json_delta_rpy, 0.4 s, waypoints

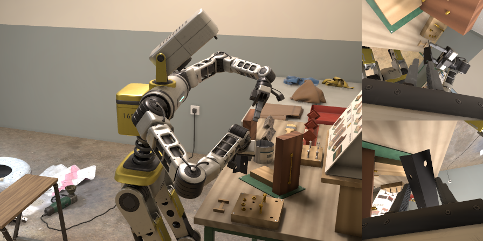R 349 -16 968, 0 71 -71, -100 0 0, 53. L 389 155 1073, -12 -73 -67, 25 -68 69, 18. Base. Camera 477 -1584 1667, -21 92 -33, 97 22 0

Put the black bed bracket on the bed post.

{"right": {"position": {"x": -0.1, "y": -0.1, "z": 0.7}, "rotation": {"roll": 0.1, "pitch": 0.0, "yaw": 0.0}, "grip": 0.39}, "left": {"position": {"x": -7.6, "y": -57.6, "z": -17.4}, "rotation": {"roll": 0.6, "pitch": 26.1, "yaw": 16.6}}}
